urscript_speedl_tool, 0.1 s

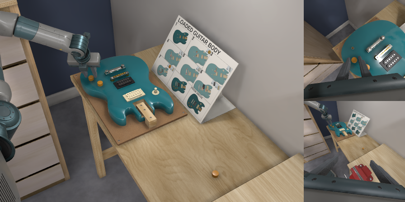R 46 732 373, 11 67 73, 99 3 -17, 128. L -285 1010 1214, 2 91 42, 100 0 -4, 31. Base. Camera 1101, -1 70 72, 100 1 0

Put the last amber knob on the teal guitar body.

speedl(in_tool([0.000, -0.003, -0.002, 0.00, 0.00, 0.00]), a=5) # right
rq_move(0) # right
speedl(in_tool([-0.124, 0.194, -0.099, -0.15, -0.10, 0.43]), a=5) # left
rq_move(193) # left
set_base([0.000, 0.000, 0.00])
